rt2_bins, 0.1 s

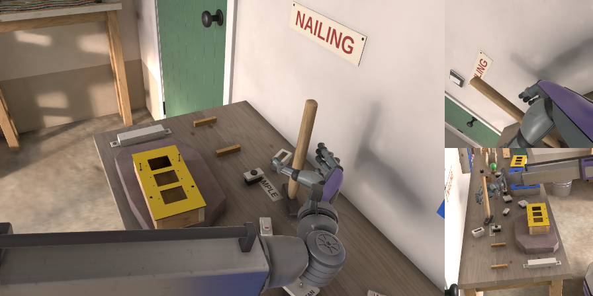R 907 10 154, 1 100 0, 100 -1 0, 93, tips 16 -11 122, 21 98 121, 4 99 123, -12 99 119, -31 89 104. Base. Camera 502 -407 601, 37 69 -62, 89 -45 3

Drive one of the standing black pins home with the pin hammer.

0 128 134 125 128 128 128 0 128 128 128 128 128 128 128 128 128 128 128 128 128 128 128 128 128 128
